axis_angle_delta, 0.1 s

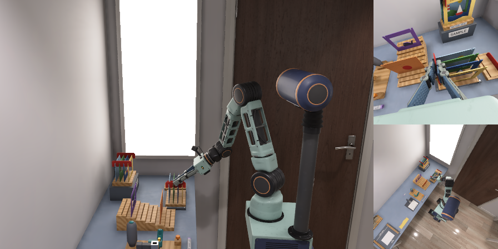R 423 -238 140, 79 5 -62, 8 -100 1, 8. Base. Camera 259 1279 850, 8 -96 -27, -100 -8 1

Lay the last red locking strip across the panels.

position: 0.0 -0.2 1.7; rotation: -0.39 -0.86 0.33 0.1; gripper: 1.6
base: 0.0 0.0 0.0
